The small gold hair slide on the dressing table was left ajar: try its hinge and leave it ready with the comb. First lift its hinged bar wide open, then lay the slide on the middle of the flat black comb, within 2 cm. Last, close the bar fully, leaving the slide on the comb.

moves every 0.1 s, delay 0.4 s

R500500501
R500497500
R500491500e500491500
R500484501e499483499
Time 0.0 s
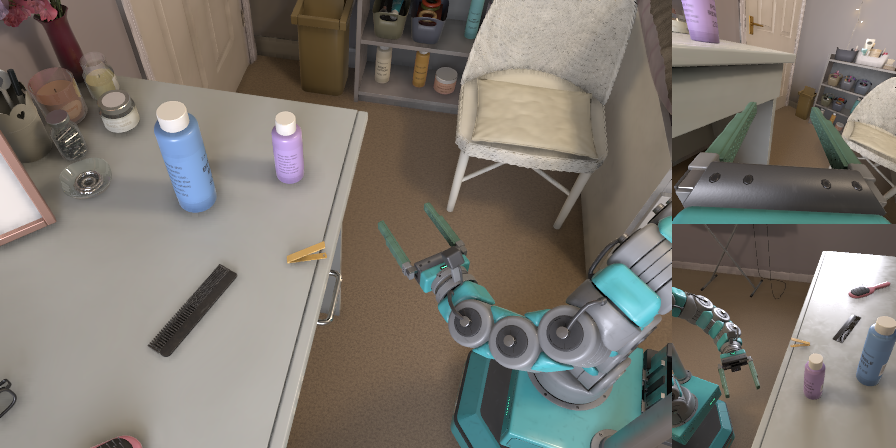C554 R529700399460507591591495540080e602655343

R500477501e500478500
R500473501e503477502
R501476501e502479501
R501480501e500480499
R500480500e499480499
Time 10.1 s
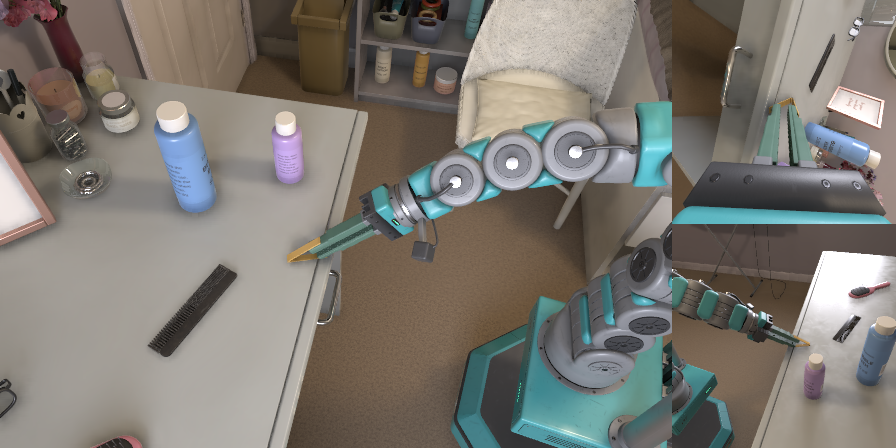C554 R491680366418556488444417492014e605622366

R499503500500500498508
R498502500
R499503500
R498502500
R498501500
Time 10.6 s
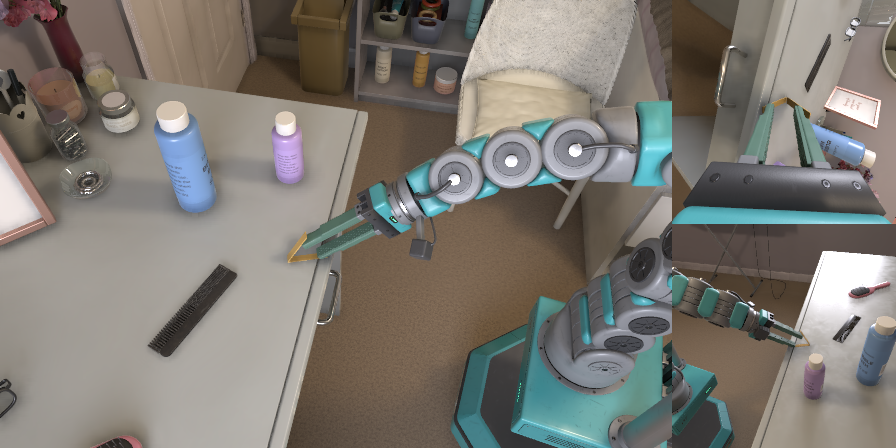C554 R490678366418556488445417492032e605621365

hold
hold
hold
R500501501500500500490
R500501501500500500490
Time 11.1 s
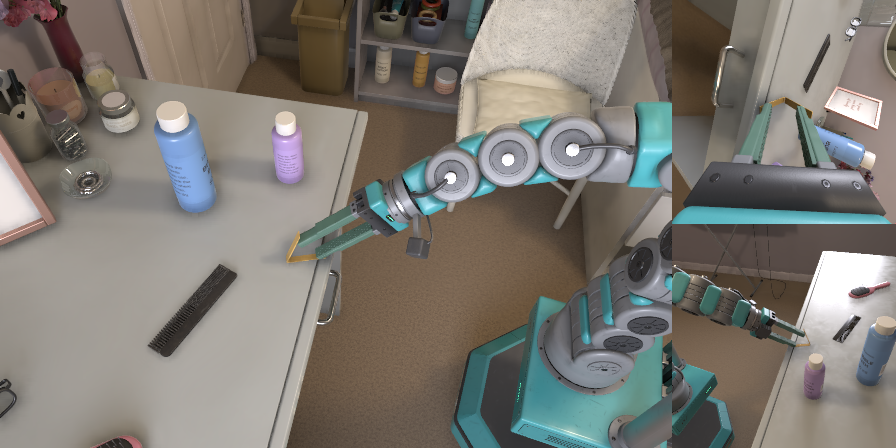C554 R489678366419557488444418492036e604621364

R500502501500500500490
hold
R501500501
hold
R505493502496502498500
R511483503491507495500
R513476503488510494500e508492481
R510474501486510493503e504491489
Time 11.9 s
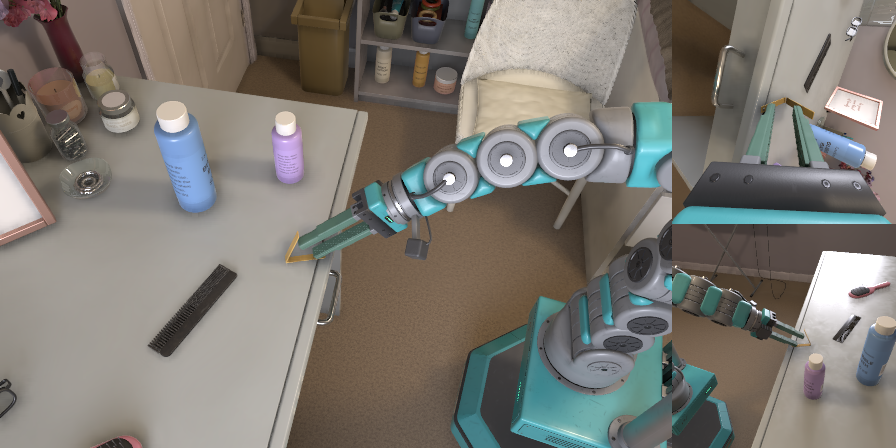C554 R489678366419557488444418491026e604621364

R506482502481515491500e498492495
R503493501474523488500e492494499
R502501501469528485500e488496500
R501501501468532485500e485496498
R502500501469535485500e483497493
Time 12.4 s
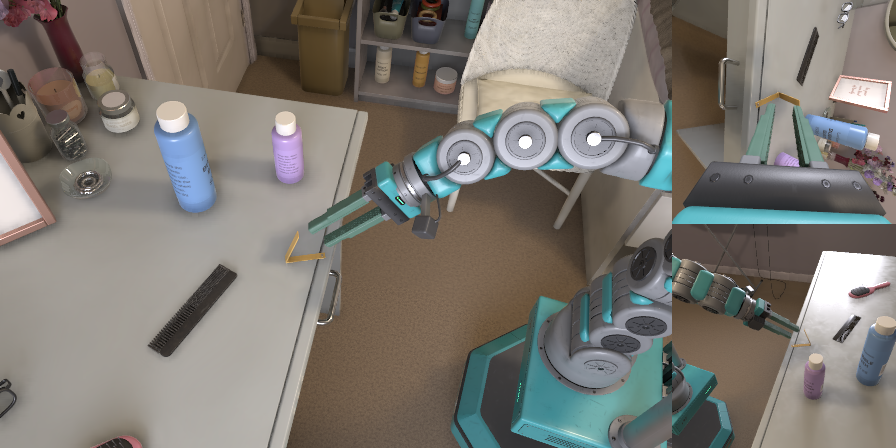C554 R494668367423562489437425517026e606617357

R503502502469537484500
R498499501472535485500
R487494499479527489500
R480489497488517494500
R487492498494507497500
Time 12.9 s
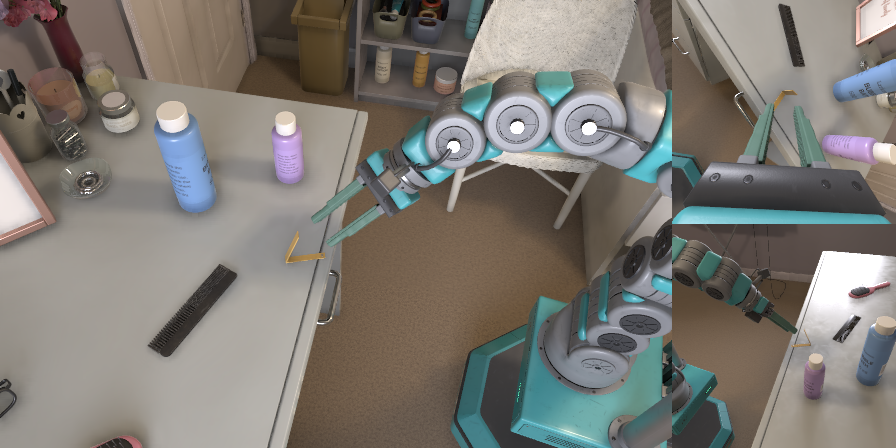C554 R495668367434574491449464579029e600615356

R497498500
hold
R501499500500500501500
R499500500
R495505500
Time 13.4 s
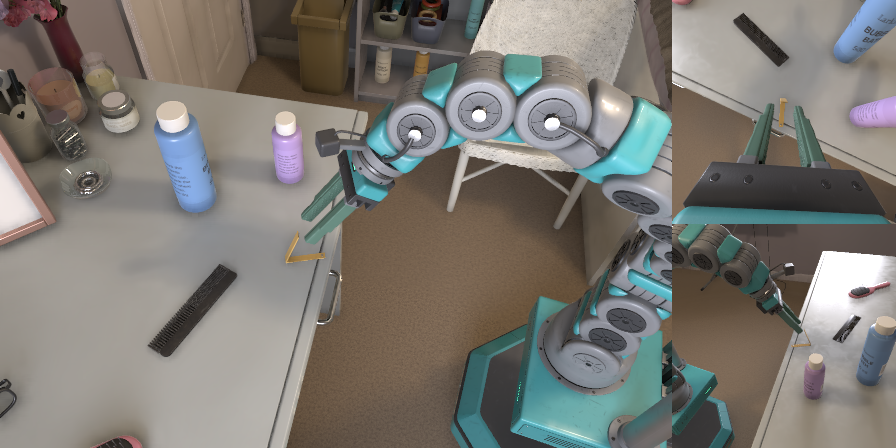C554 R489665366444582492486500599029e586616353

R492510499
R491511498
R491510498501500501496
R494506499
R498502500
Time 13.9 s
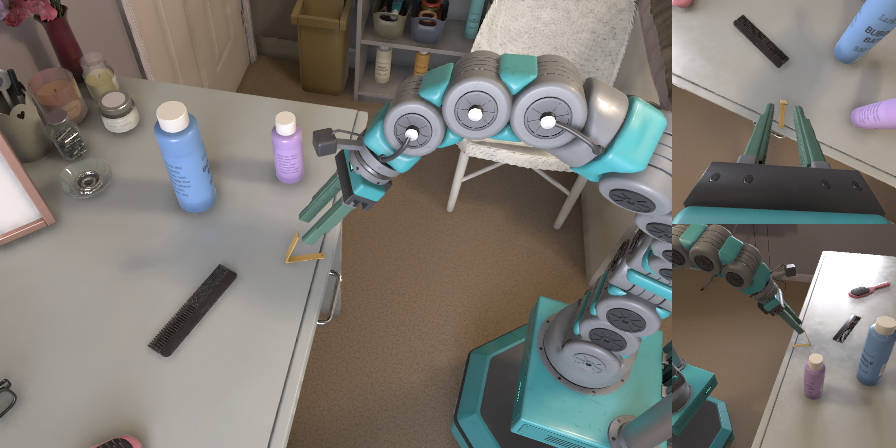C554 R487667366443582491486500599029e584617353

R500500501
hold
R501499501500500500496
hold
R501499500499500500496
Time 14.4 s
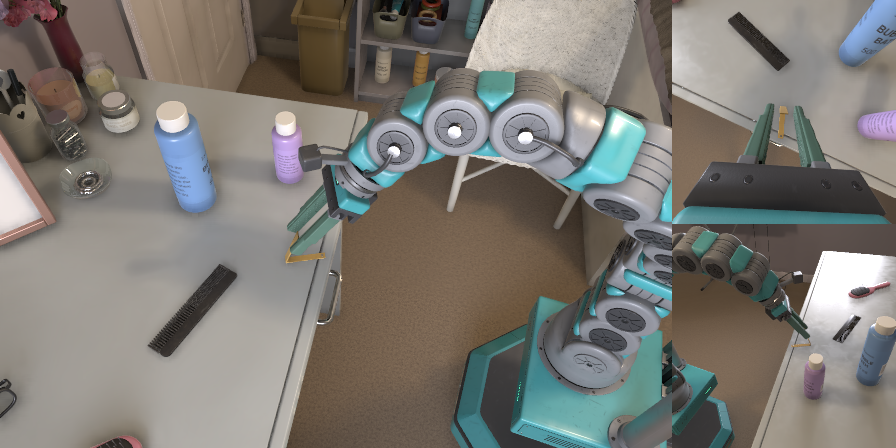C554 R484671365443582492486499599029e582619352

hold
R501499501500500500496
hold
R501499501500500500497
hold
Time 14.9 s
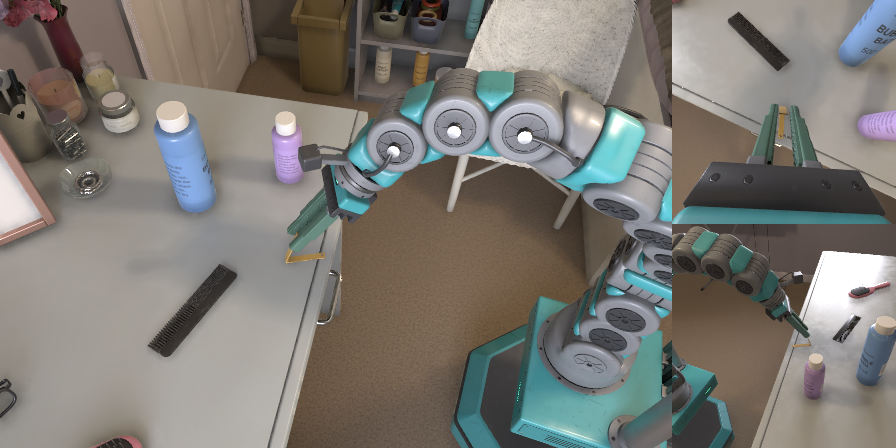C554 R484671365443582492486500599017e582619352

R501499500500500500497
hold
hold
hold
hold
hold
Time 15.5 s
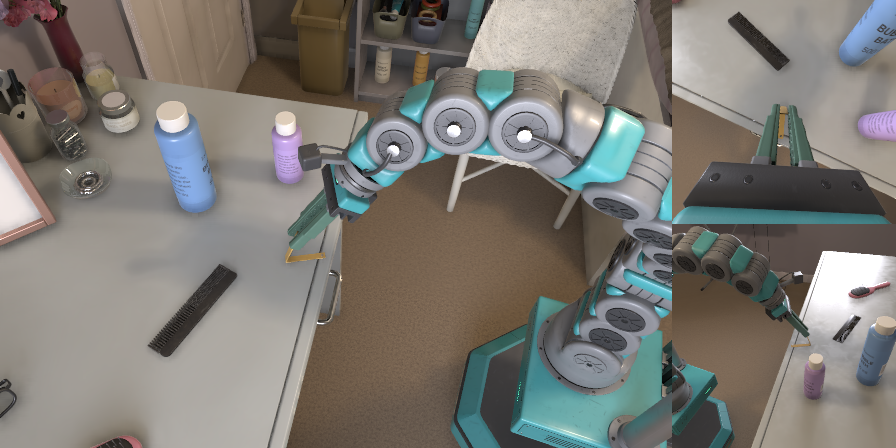C554 R484671365443582492486500599011e581619352

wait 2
R494490496500497501500
R486482490500493501500
R475482484500490500500
R468488480500488499500
R463493477499487500500
R463498476499488501500
R467501479499489501500
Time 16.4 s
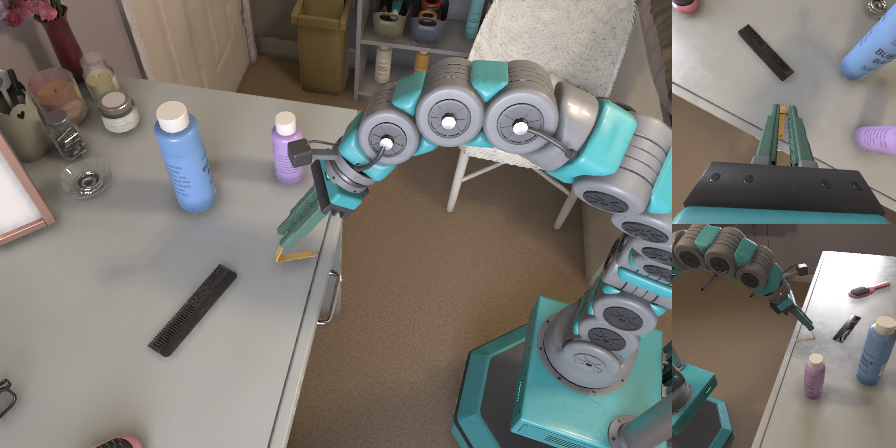C554 R479666362443582488479499598011e579618354

R471502481499489501500
R474503483499489501500e460519518
R476504484499490501500e461520514
R478506485499490500500e460524511
R481506488500491500500e462526508
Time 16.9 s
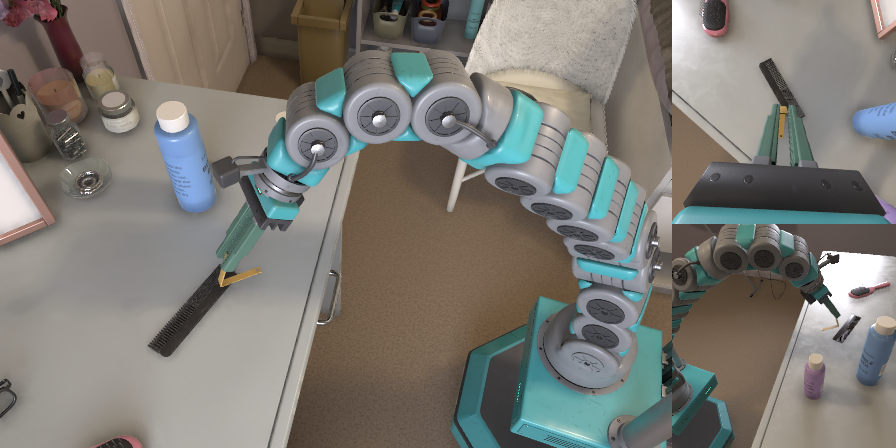C554 R460664350448582477458499591011e556624365

R485506491500492501500e467525506
R492505495499494501500e478517504
R497502499499497500500e489509501
Re496502499
hold
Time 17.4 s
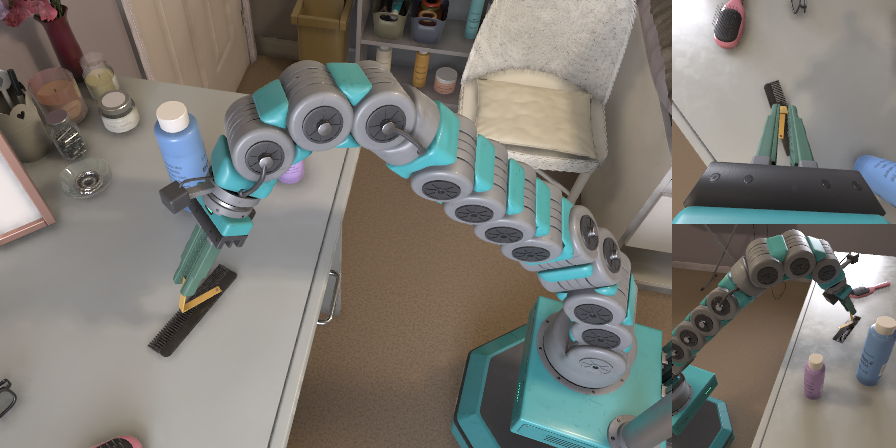C554 R446667342453582467441499581011e532638374

hold
R502501499
R502504499
R502505500
R501503501500500501510
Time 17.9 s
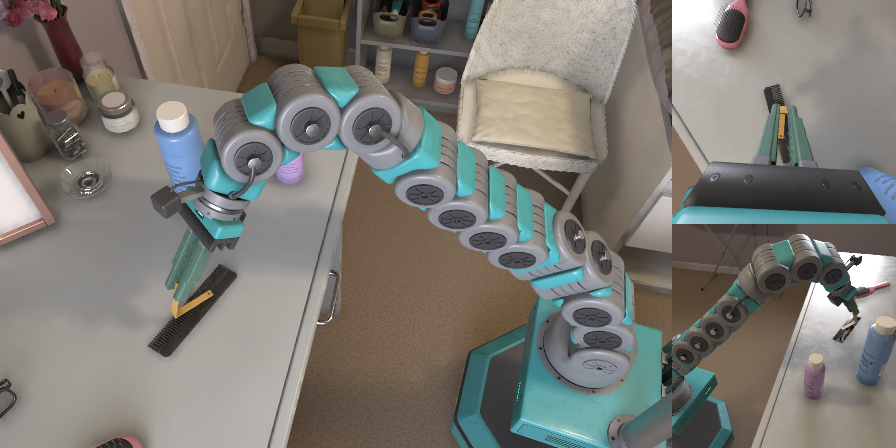C554 R445668342454582465439500579011e530640374

R501502501500500500500
hold
hold
R502499500
R502495500
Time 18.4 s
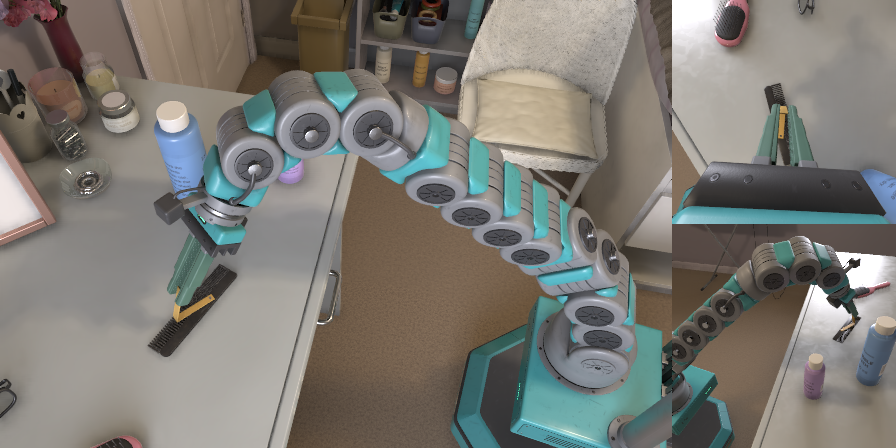C554 R446670341454582465439500579014e533637373

R501489500
R500490501
R500495502500501500500
hold
hold
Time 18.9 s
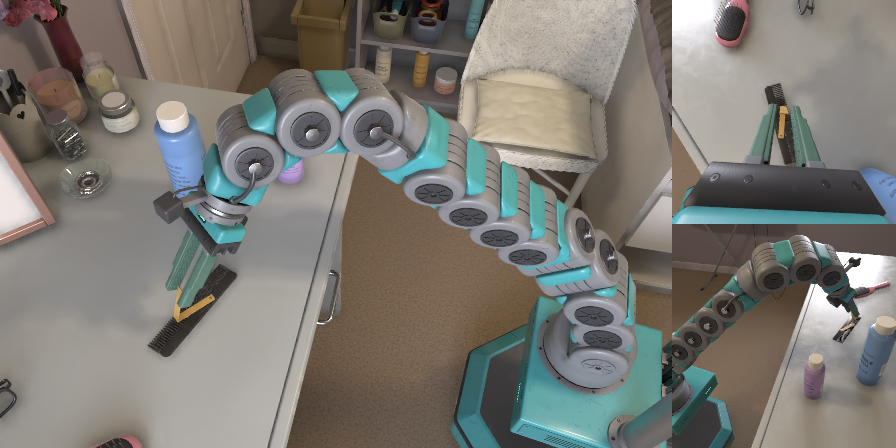C554 R446669341454582465439500579021e532638373

hold
hold
R502499500500499500500e499500498
R502499500500499500497e500498497
Re500499498
hold
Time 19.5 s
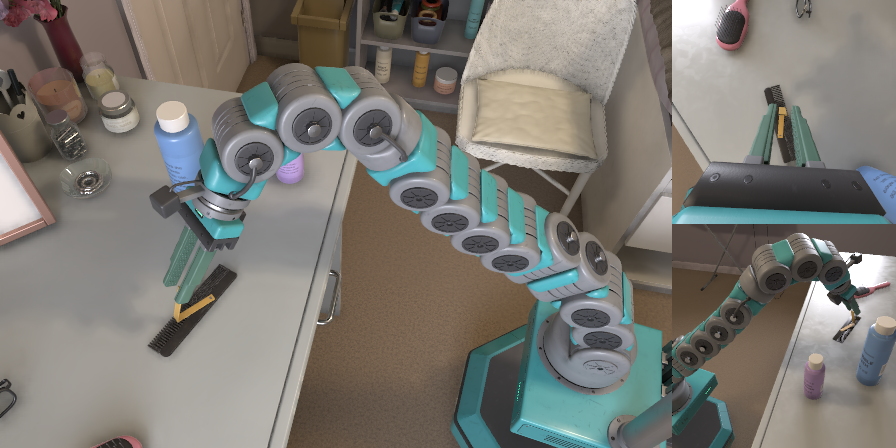C554 R446667341454582466440500580021e528642374

hold
R501498500500500500497
Re498502499
R501500500500500500497
R503498501
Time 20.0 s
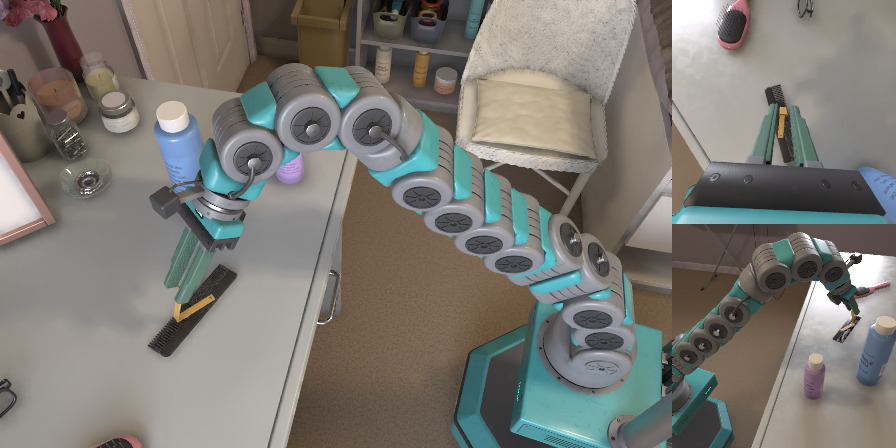C554 R446667341455582465439500579018e529641374

R501500501500500500497
R501499501
R502499501
R505500502499499500500
R508502505e517487503
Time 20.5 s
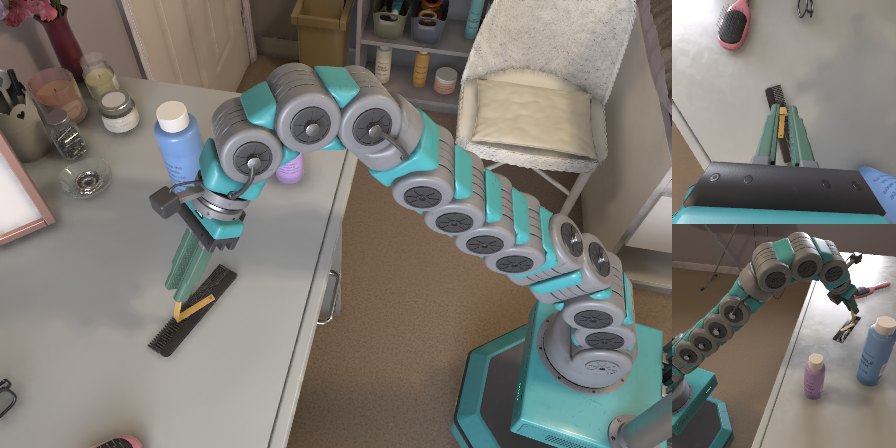C554 R446667341455582465439500579012e529640373

R511507508500500500500e524483500
R512510509e526483495
R512513510e523487495
R511515508e518492496
R508515508
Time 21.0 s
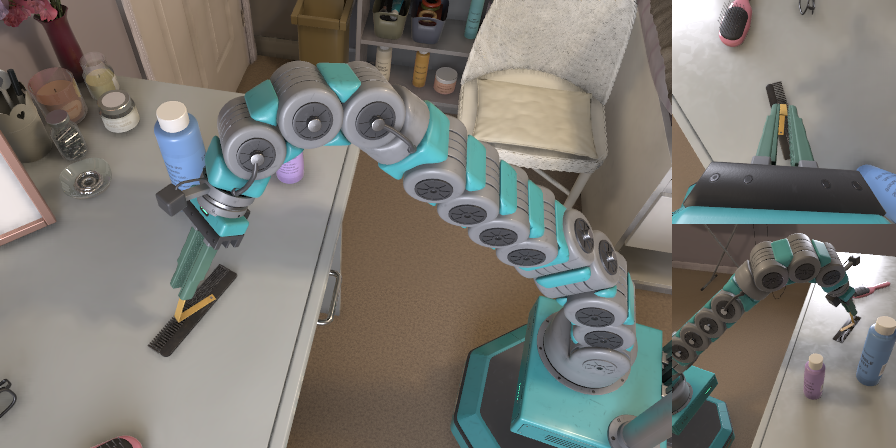C554 R448669343455582464438500579012e535635374

R506516505
R505513503
R503509502501501501496
R502508501501501500508
R502506500
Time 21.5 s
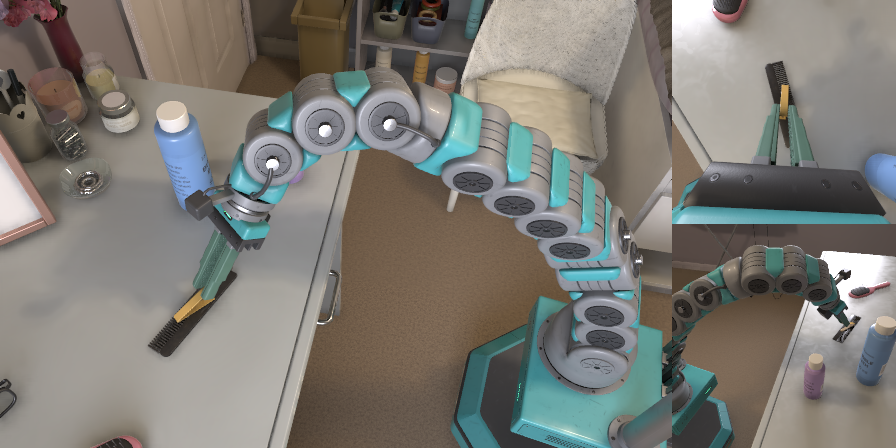C554 R453678347455582464438501579012e545630371

hold
hold
hold
hold
hold
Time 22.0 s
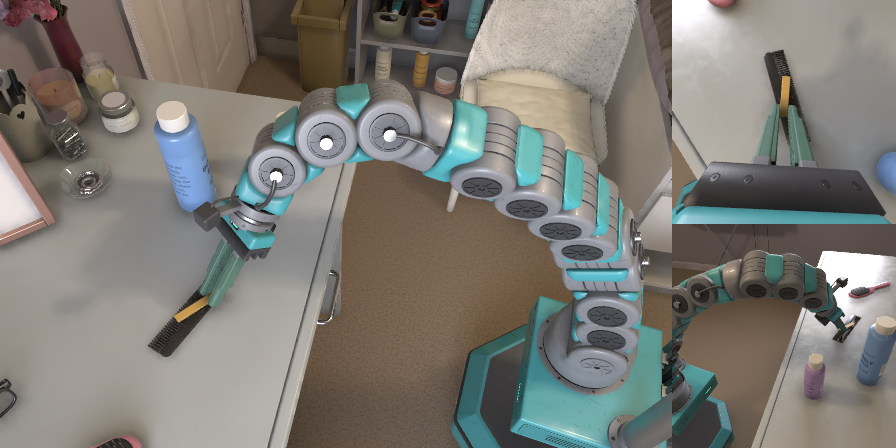C554 R454682347455582465439500579012e546630370

R500500501500500500510
R500500501500500500509
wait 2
R501496501
R501490501
R504479503499500500539
R508468506
R511461509
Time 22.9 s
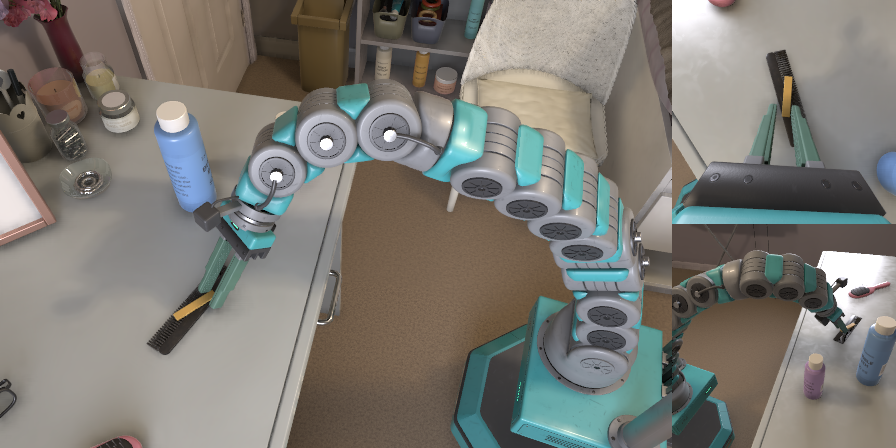C554 R454682347455582465439500579021e546630370

R513460510500499500500
R512466509
R509477507
R506488505
hold
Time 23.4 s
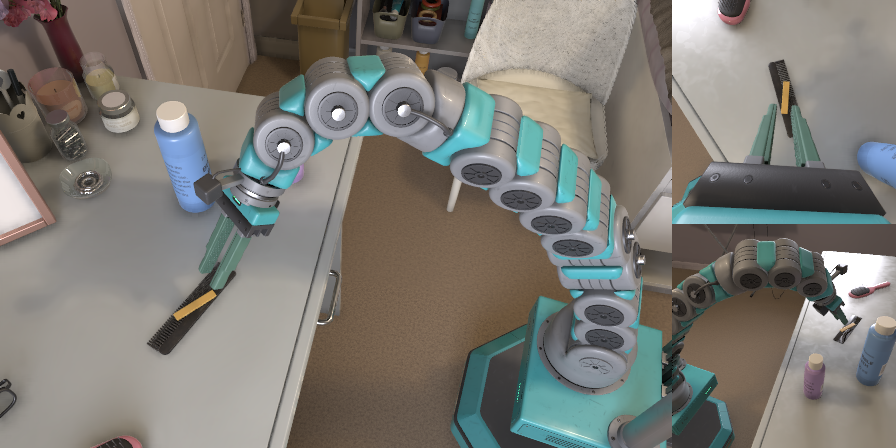C554 R457667350455582465439500579024e547627376

R501498500
hold
hold
hold
hold
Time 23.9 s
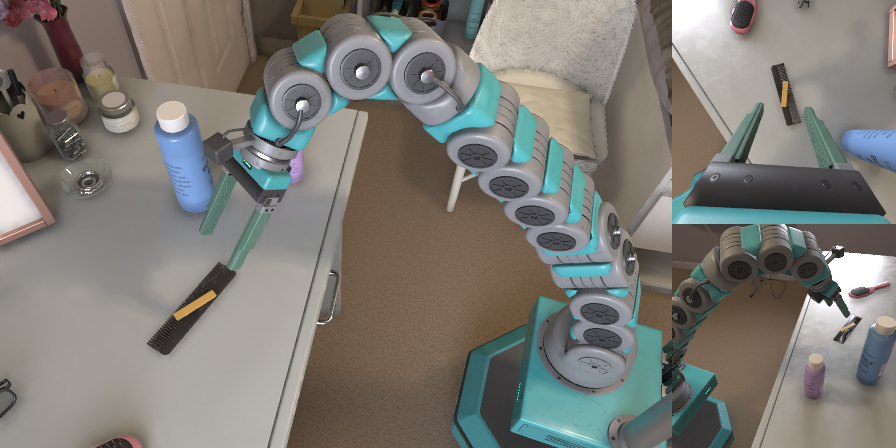C554 R460658352455582465439500579060e546627379

hold
hold
hold
hold
hold
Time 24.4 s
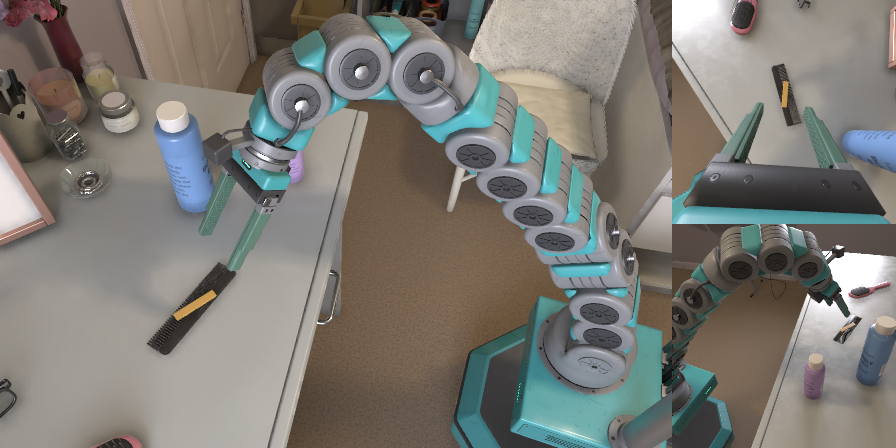C554 R460658352455582465438500579060e546627379

hold
hold
hold
hold
hold
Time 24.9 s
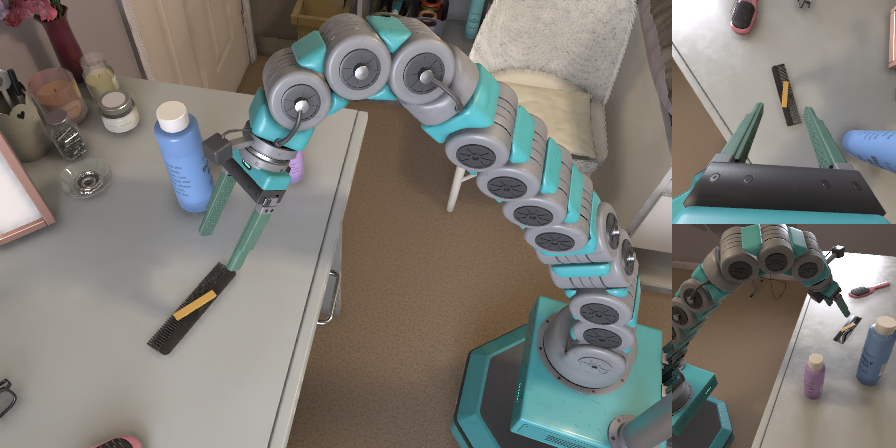C554 R460658352455582465438500579060e546627379

done
